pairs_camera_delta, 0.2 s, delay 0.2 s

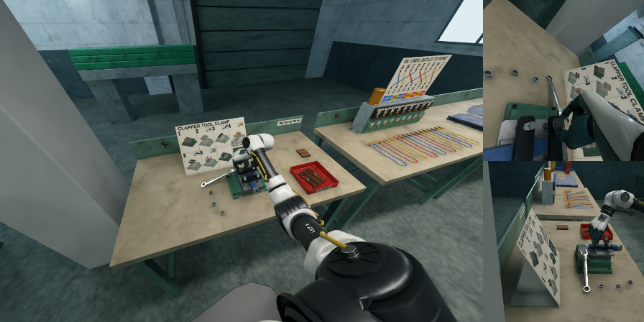R -2 38 846, 5 62 78, -97 -16 19, 5, tips 15 33 124, 16 61 126, 6 44 69, -10 40 61, -21 39 55. Base. Camera 1568, 0 -76 -65

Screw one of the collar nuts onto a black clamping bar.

position x=+0 y=+0 z=+1 rotation rx=-7.3 ry=+34.1 rz=+37.9 grip=-5 thumb thumb_x=+2 thumb_y=+16 thumb_z=-5 index index_x=+2 index_y=-16 index_z=-6 middle middle_x=+0 middle_y=+0 middle_z=-3 ring ring_x=+0 ring_y=+1 ring_z=-3 little little_x=+0 little_y=+0 little_z=-2 | base forward=+0 left=+0 turn_left=+0.0
